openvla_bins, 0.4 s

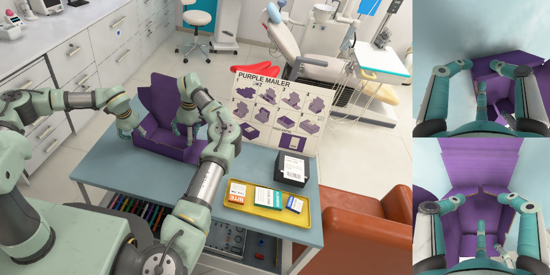R -77 -7 1047, -8 73 68, -75 40 -53, 67, tips 0 -41 146, 37 21 146, -35 20 146. L -298 -16 1063, 2 49 87, -9 -87 49, 39, tips 0 27 147, 23 -13 146, -26 -12 146. Base. Camera 809, 9 -72 -69

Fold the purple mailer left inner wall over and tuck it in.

128 128 128 128 128 128 131 128 128 128 127 128 128 128 128 128 131 121 135 137 134 133 65 128 128 128 128 128 128 129 127 128 128 128 128
